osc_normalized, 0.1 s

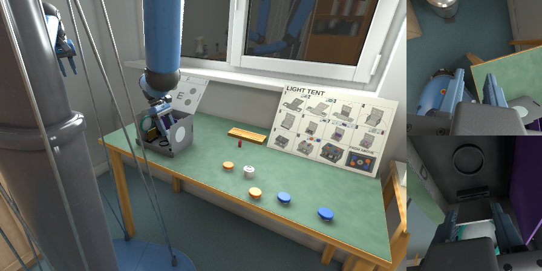R 397 -78 86, -14 -40 -90, 94 -34 0, 49. L 392 347 319, 28 12 -95, 69 -71 12, 30. Base. Camera -435 -394 528, 87 17 -47, 20 -98 2

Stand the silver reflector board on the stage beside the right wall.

[-0.006, -0.009, -0.020, 0.000, 0.000, 0.000, 0.16, 0.000, 0.000, 0.000, 0.000, 0.000, 0.000, 0.37, 0.000, 0.000, 0.000]
